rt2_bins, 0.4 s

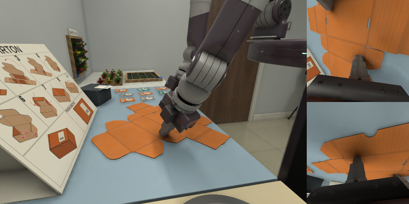R 486 -133 19, 45 6 -89, -43 89 -16, 0. L 538 31 17, 26 -47 -85, -39 75 -53, 0. Base. Camera 640 441 258, -16 -93 -34, -99 17 -2

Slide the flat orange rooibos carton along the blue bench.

0 104 148 127 146 132 105 255 122 142 128 129 127 99 255 128 128 128
